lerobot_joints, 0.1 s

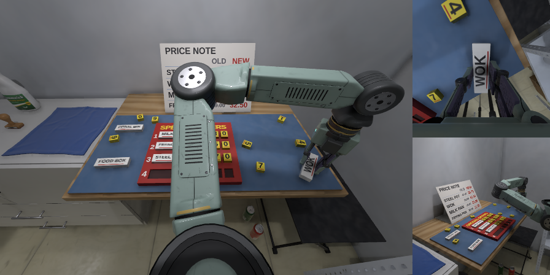R joints -16 111 81 111 67 91 -66, 543 -307 54, 0 -1 -100, -52 -85 1, 31. Torso joints 579. Base. Head 4 46. Camera 237 6 460, 69 5 -72, 8 -100 0
{"j1.pos": -15.5, "j2.pos": 110.6, "j3.pos": 80.5, "j4.pos": 111.1, "j5.pos": 67.5, "j6.pos": 90.5, "j7.pos": -66.0, "grip.pos": 26, "t1.pos": 579.3, "forward.pos": 0.0, "left.pos": 0.0, "turn_left.pos": 0.0, "pan.pos": 4.3, "tilt.pos": 45.8}

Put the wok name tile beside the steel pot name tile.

{"j1.pos": -19.9, "j2.pos": 111.7, "j3.pos": 75.7, "j4.pos": 112.7, "j5.pos": 64.5, "j6.pos": 93.5, "j7.pos": -60.9, "grip.pos": 1, "t1.pos": 579.3, "forward.pos": 0.0, "left.pos": 0.0, "turn_left.pos": 0.0, "pan.pos": 4.3, "tilt.pos": 45.8}
